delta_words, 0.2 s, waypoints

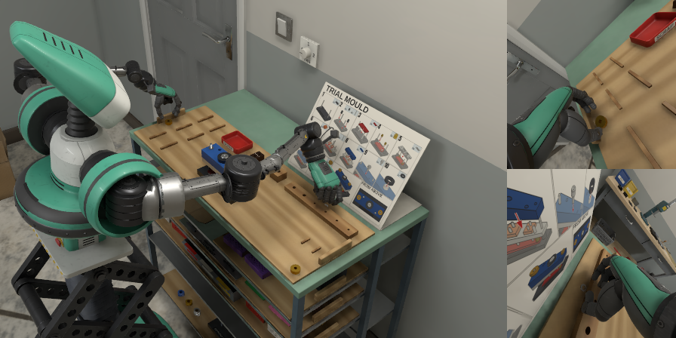R 223 1090 1263, -8 100 -6, 61 1 -79, 13, tips 17 27 107, 17 67 107, 6 43 74, -10 40 66, -21 39 60. L -311 1068 1728, 0 100 0, -85 0 -53, 37, tips 15 -21 125, 24 -73 125, 6 -73 125, -10 -40 66, -21 -39 59. Base. Camera 1121, 0 61 79, 100 0 0

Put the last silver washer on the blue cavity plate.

R down 13 away 1 tipnear 1 open 1t500500500i500500500m500500500r500500500l500500500 L right 0 open 1t500500500i500500500m500500500r500500500l499500500 B500500500
